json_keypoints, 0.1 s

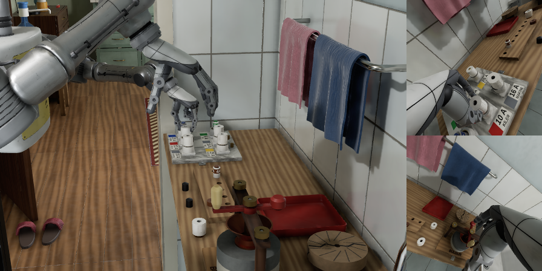R 537 -288 1168, 0 0 -100, 100 0 0, 104, tips 9 -10 133, 25 112 135, 7 113 135, -11 113 131. L 491 448 862, 0 0 -100, -96 27 0, 16, tips 15 -28 134, 18 -72 135, 7 -49 68, -11 -47 60. Base. Camera 625 -1321 1492, -4 94 -35, 100 4 0
{"right": {"points": [536.8, -288.3, 1288.4, 474.7, -288.4, 1168.5, 598.4, -288.3, 1168.2], "thumb": [8.8, -9.9, 133.1], "index": [24.9, 112.2, 134.9], "middle": [6.5, 112.7, 135.3], "ring": [-11.4, 113.1, 131.4]}, "left": {"points": [490.5, 447.8, 982.2, 473.6, 452.5, 862.1, 508.4, 442.8, 862.3], "thumb": [14.9, -28.0, 133.8], "index": [17.6, -72.3, 135.5], "middle": [7.4, -48.5, 68.1], "ring": [-10.6, -46.8, 60.2]}, "base": [0.0, 0.0, 0.000]}

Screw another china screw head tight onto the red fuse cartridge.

{"right": {"points": [536.4, -288.8, 1288.5, 474.3, -288.8, 1168.6, 598.0, -288.7, 1168.3]}, "left": {"points": [490.5, 447.2, 982.2, 480.8, 449.9, 862.1, 501.2, 444.1, 862.2], "thumb": [12.9, -44.1, 129.8], "index": [18.6, -54.3, 130.5], "middle": [7.4, -48.6, 68.1], "ring": [-10.6, -46.2, 60.6]}}
